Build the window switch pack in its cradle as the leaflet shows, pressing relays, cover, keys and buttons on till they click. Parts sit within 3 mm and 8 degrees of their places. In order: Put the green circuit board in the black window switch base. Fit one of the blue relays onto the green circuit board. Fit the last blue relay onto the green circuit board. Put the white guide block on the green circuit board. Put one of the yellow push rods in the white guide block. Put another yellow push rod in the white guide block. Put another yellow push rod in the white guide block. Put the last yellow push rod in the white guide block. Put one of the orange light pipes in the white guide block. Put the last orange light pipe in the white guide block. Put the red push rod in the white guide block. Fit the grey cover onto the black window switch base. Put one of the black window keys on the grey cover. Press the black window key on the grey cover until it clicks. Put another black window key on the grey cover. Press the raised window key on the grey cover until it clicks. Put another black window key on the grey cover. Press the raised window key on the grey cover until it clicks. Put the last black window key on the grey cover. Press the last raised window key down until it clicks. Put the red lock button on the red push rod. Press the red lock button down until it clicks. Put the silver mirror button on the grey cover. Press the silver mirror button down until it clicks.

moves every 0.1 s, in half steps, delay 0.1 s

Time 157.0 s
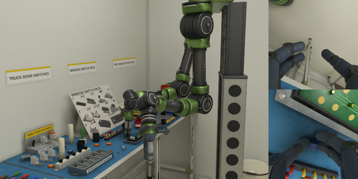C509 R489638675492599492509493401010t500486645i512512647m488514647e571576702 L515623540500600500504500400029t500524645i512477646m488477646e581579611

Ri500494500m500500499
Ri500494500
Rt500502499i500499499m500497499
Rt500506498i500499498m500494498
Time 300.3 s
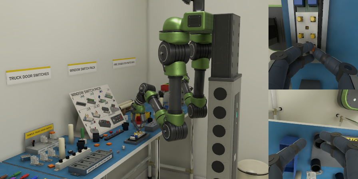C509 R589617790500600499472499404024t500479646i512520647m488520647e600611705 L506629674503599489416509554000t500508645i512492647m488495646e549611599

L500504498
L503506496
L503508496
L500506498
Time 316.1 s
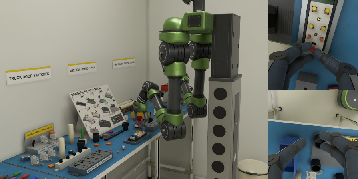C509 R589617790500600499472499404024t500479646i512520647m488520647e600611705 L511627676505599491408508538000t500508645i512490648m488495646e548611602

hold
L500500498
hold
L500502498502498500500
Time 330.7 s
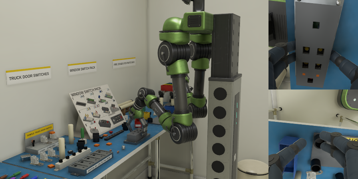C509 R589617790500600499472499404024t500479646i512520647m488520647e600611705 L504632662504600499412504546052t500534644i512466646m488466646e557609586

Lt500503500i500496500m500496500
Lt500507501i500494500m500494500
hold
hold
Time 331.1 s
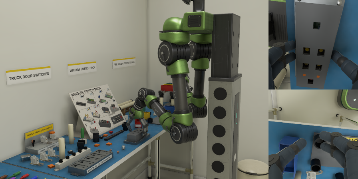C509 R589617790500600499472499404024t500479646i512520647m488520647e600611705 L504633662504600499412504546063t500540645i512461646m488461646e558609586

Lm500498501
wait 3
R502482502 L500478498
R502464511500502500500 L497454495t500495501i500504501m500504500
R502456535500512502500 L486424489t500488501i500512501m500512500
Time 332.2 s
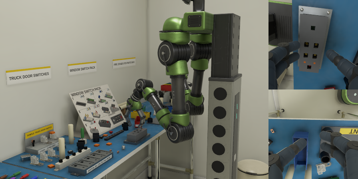C509 R589611800498600498461498408024t500479646i512520647m488520647e597609719 L500618659504600499411504545045t500531646i512470647m488469647e554610593

R511542601500540502500 L426480435500462502500t500484495i500513497m500513497
R511552603500544502500 L413492425498458502500t500497499i500503499m500503499
R510560607500544502500 L404498417498456502500t500487496i500511497m500511497
R510562607499540504500 L401500412498456502500t500504502i500498501m500499501
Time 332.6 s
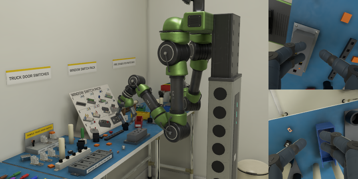C509 R591618819496600497440495420024t500479646i512520647m488520647e595605733 L487613648504600500403504524020t500518643i512481645m488480645e551611599

R509560601499536504500 L401500410498456502500t500495499i500504499m500504499
R509548581502530502500 L412500406497456504500t500507503i500495502m500496502
R507534556502522500500 L428500399497456504500
R503518529502512500500 L447500392499456504500
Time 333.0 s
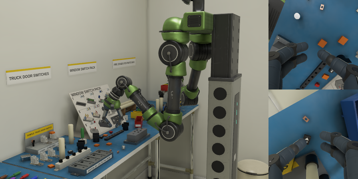C509 R593628837493600497424493436024t500479646i512520647m488520647e594598746 L470613633504600501400504497017t500516644i512483645m488482645e545611603

L465500385499454504500
L484502380497454504500
L503502375498456502500
L518502371498456502500
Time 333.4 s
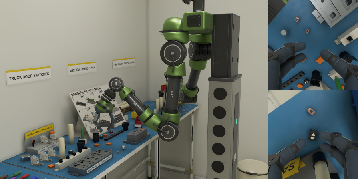C509 R593631841493600498420493440024t500479646i512520647m488520647e594596749 L462613613502600501405502470026t500522646i512479647m488479646e543611603

L528500371498456502500
L534502370498456502500
L535502374498456502500
L530502392498458502500
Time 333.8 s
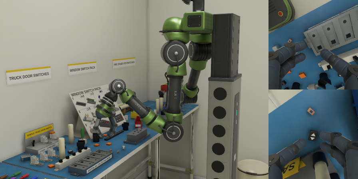C509 R593631841493600498420493440024t500479646i512520647m488520647e594596749 L465613593501600501414502448026t500522646i512479647m488479646e547611602

L525504413498460502500
L518506430498470500500
L516510440498480500500
L513516449
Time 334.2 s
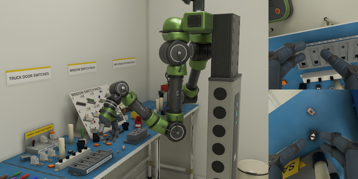C509 R593631841493600498420493440024t500479646i512520647m488520647e594596749 L470613573500600501432501427026t500522646i512479647m488479646e548611602

L511522461
L508518475
hold
hold
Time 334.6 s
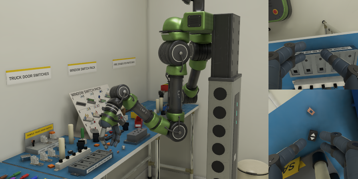C509 R593631841493600498420493440024t500479646i512520647m488520647e594596749 L472616566500600501435500424026t500522646i512479647m488479646e549611602

hold
R503508496500498500500
R505520495500494500500
R505528495500492500500
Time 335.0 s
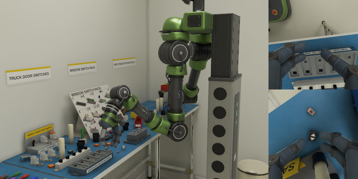C509 R593632841493600498421493439024t500479646i512520647m488520647e594596749 L472617566500600500435500424026t500522646i512479647m488479646e550611603

R505528495
R503526496
R503522496
R500514498
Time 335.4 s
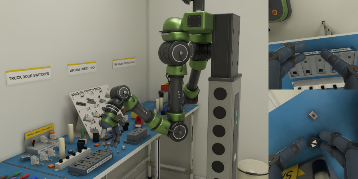C509 R594637840493600498423493437024t500479646i512520647m488520647e595598747 L472617566500600500435500424026t500522646i512479647m488479646e550611603

hold
L500500498
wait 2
Rt500506500i500495500m500494500
hold
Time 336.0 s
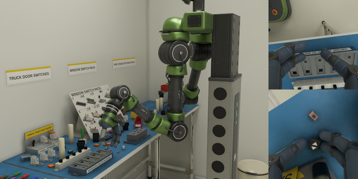C509 R594638840493600498423493437024t500479646i512520647m488520647e595598746 L472617566500600500435500424026t500522646i512479647m488479646e550611603

Ri500495500m500494500
Rt500506500i500495500m500494500
Rt500501500i500495500m500499500
Ri500495500m500499499
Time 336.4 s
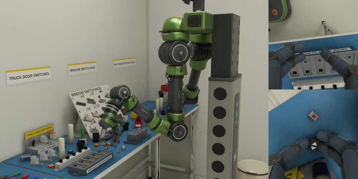C509 R594638840493600498423493437013t500484646i512515647m488515647e595598746 L472617566500600500435500424026t500522646i512479647m488479646e550611603

Ri500494500
Ri500494500
Ri500494500
Rt500504499i500499499m500497499
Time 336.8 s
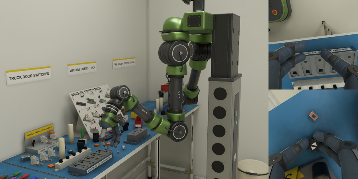C509 R594638840493600498423493437011t500484646i512509647m488515647e595598746 L472617566500600500435500424026t500522646i512479647m488479646e550611603

Rt500507497i500498498m500495498
Rt500509497i500497498m500494498
R500488498t500506497i500497498m500495498
R501466496t500505498m500494498
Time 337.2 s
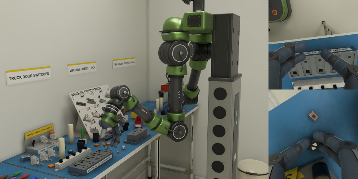C509 R594638840493600498423493437008t500486645i512508647m488515647e595598746 L472617566500600500435500424026t500522646i512479647m488479646e550611603

R496438487
R488414474i500497499
R479412456500494500500m500493498
R471430440500486500500t500506498
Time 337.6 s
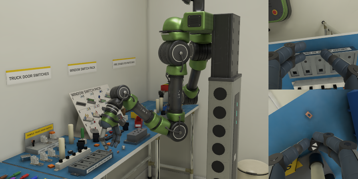C509 R592627838493600498423493437008t500486645i512508646m488515647e594598747 L472617566500600500435500424026t500522646i512479647m488479646e550611603

R469456434500476500500i500496499m500492498
R467476434500466500500i500496498m500492497
R464490427500460500500t500507498
R454496409498456500500
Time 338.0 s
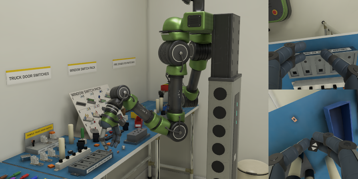C509 R586620826494600498434494425008t500486645i512507646m488515647e593601740 L472617566500600500435500424026t500522646i512479647m488479646e550611603

R445498393498456500500i500497499
R442498385498456500500
R441498383500456502500
R441500383500456502500
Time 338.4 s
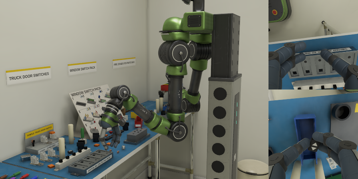C509 R577620808495600496457494410008t500487645i512507646m488515647e593607726 L472617566500600500435500424026t500522646i512479647m488479646e550611603

R440500385500456502500
R440500385498456502500
R440500385498456500500
R442500385498456500500
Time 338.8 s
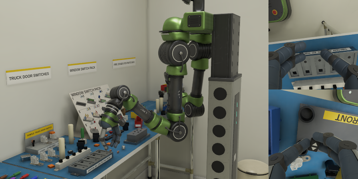C509 R566620787496600495483494402008t500487645i512507646m488515647e596610710 L472617566500600500435500424026t500522646i512479647m488479646e550611603

R442500385498456502500
R442500385498456502500
R440500385498456502500
R440500385500456502500
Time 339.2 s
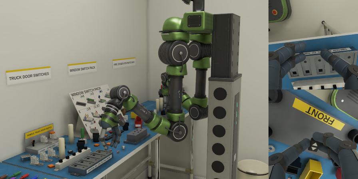C509 R555620766499600494510494401008t500487645i512507646m488515647e602611698 L472617566500600500435500424026t500522646i512479647m488479646e549611603

R440500385500456502500
R441500383498456502500
R441500383498456502500
R438500384498458502500
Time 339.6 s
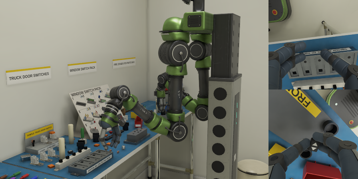C509 R544620746500600494537494407008t500487645i512507646m488515647e609610693 L472617566500600500435500424026t500522646i512479647m488479646e549611603

R438500384498458502500
R438500384498456500500
R438502384498456500500
R440502385498456502500
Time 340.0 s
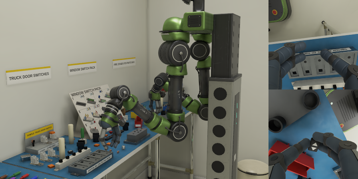C509 R533619725502600494561494421008t500487645i512507646m488515647e612610695 L472617566500600500435500424026t500522646i512479647m488479646e549611603

R441500383498456502500
R439500382498456502500
R439500382498456500500
R437500382498456502500
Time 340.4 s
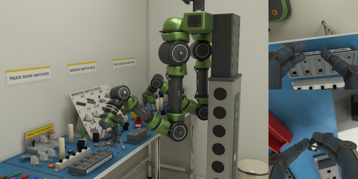C509 R522620704504600495580494440008t500487645i512507646m488515647e607611699 L472617566500600500435500424026t500522646i512479647m488479646e549611603

R437498382498456502500
R439498382498456502500
R443500393498456500500
R452500409498458500500
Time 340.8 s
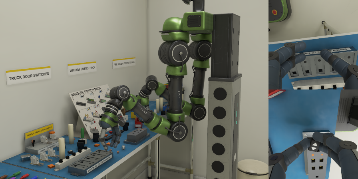C509 R511620684505600496593494464008t500487645i512507646m488515647e596611698 L472617566500600500435500424026t500522646i512479647m488479646e549611603

R462500427498460500500
R471500444498464502500
R476504451498474502500
R474508449498486502500
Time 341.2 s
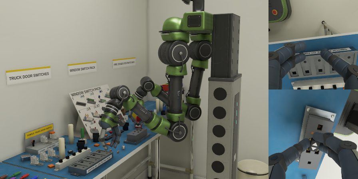C509 R505620672507600497599493485008t500487645i512507646m488515647e587610694 L472617565500600500435500424026t500522646i512479647m488479646e549611603

R476516451
R480524462
R490524476
R498516489
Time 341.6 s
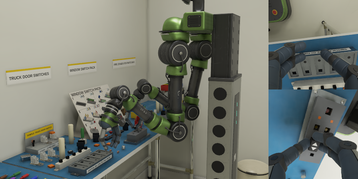C509 R500623663506600497599493492008t500487645i512507646m488515647e584609692 L472617565500600500435500424026t500522646i512479647m488479646e550611603

hold
hold
hold
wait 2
R504498503
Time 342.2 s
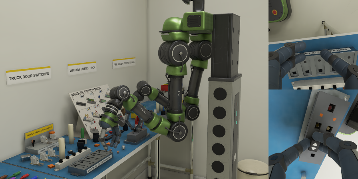C509 R500625662506600497599493492008t500487645i512507646m488515647e584609692 L472617565500600500435500424026t500522646i512479647m488479646e550611603

hold
hold
R504500503
hold
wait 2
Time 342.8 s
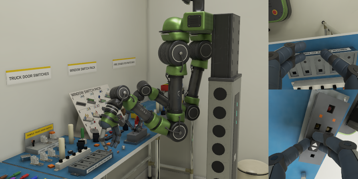C509 R500625662506600497599493492008t500487645i512507646m488515647e584609692 L472617565500600500435500424026t500522646i512479647m488479646e549611603

R502502502
R502504502500500502500
R502504502i500497499m500491496
R502502502
R502504500
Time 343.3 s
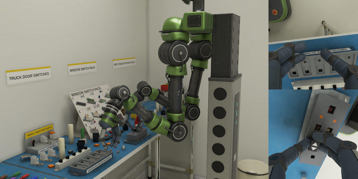C509 R500626662506600497599494492008t500487645i512507646m488515647e585609692 L472617565500600500435500424026t500522646i512479647m488479646e549611603

R502508500
hold
hold
hold
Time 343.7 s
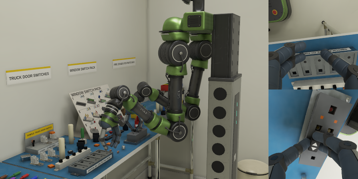C509 R500626663505600497599494492007t500487645i512507646m488515646e585609692 L472617565500600500435500424026t500522646i512479647m488479646e549611603

R504500501
Rt500505498i500498499m500493498
Rt500502500i500499500m500498500
Rt500499500i500501500m500501500
R502500500t500498500i500502500m500502500
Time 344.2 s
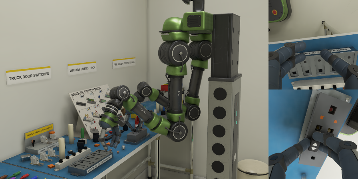C509 R500626663505600497599494492008t500487645i512508646m488515646e585610692 L472617565500600500435500424026t500522646i512479647m488479646e549611603

Rt500496500i500504500m500503500
Rt500495500i500505500m500504500
Rt500492501i500512500m500506500
Rt500492501i500510500m500504500
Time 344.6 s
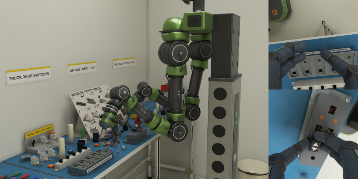C509 R500626663505600497599494492013t500484645i512511646m488519647e585609692 L472617565500600500435500424026t500522646i512479647m488479646e549611603

Rt500496500i500507500m500501500
Ri500502500m500498500
R504494501t500501500
R506478499
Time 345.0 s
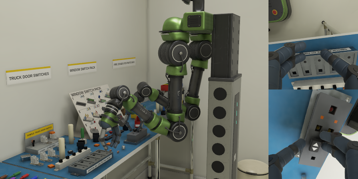C509 R500627663506600497599494492026t500478645i512520646m488522647e585609692 L472617565500600500435500424026t500522646i512479647m488479646e549611603

R512464498
R524468490
R537482486
R532494489
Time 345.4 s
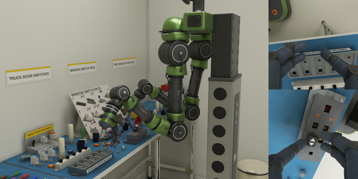C509 R501623662505600497599494492025t500478646i512520646m488520647e584609692 L472617565500600500435500424026t500522646i512479647m488479646e549611603

R519498495
hold
hold
hold
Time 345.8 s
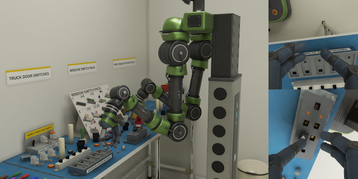C509 R505621660505600497599494492025t500479646i512520646m488520647e587610692 L472617565500600500435500424026t500522646i512479647m488479646e549611603

R502506500
R502514500
R502520500
R502522500
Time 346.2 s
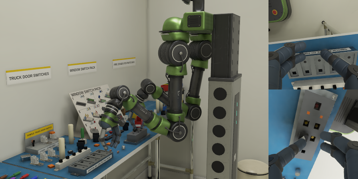C509 R505622660506600497599494492025t500479646i512520646m488520647e587610692 L472617565500600500435500424026t500522646i512479647m488479646e549611603

R504526501
R504526501
R506524501
hold
